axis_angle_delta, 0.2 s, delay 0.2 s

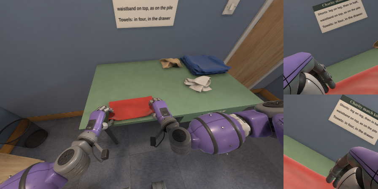R 447 -107 815, 57 14 -81, 82 0 57, 33, tips 15 23 124, 21 71 125, 4 71 126, -13 71 121. L 433 107 817, 55 -31 -78, -82 0 -57, 32, tips 15 -23 124, 21 -70 125, 4 -71 125, -12 -71 122. Base. Head -9 49. Camera 182 -12 1246, 65 -10 -75, -15 -99 0

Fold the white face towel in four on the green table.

right position: -1.3 -1.0 0.1; rotation: -0.19 0.97 -0.12 4.1; gripper: 3.3; thumb: 0.0 0.0 0.0; index: 0.0 0.0 0.0; middle: 0.0 0.0 0.0; ring: 0.0 0.0 0.0
left position: -1.2 1.1 0.2; rotation: 0.32 0.93 0.18 4.2; gripper: 3.2; thumb: 0.0 0.0 0.0; index: 0.0 0.0 -0.1; middle: 0.0 0.0 0.0; ring: 0.0 -0.1 0.0
